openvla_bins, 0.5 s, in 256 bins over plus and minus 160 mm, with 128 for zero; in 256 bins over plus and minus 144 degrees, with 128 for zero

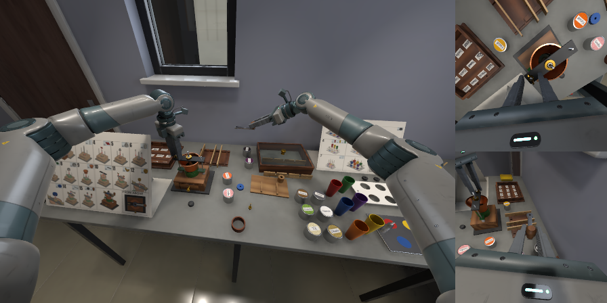R 131 -140 781, -72 21 66, 48 -54 69, 27. L -243 17 719, 0 79 61, 80 37 -47, 38. Base. Camera 641, 0 -79 -62

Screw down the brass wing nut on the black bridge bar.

128 128 128 128 128 128 0 128 128 128 128 133 132 0 128 128 128
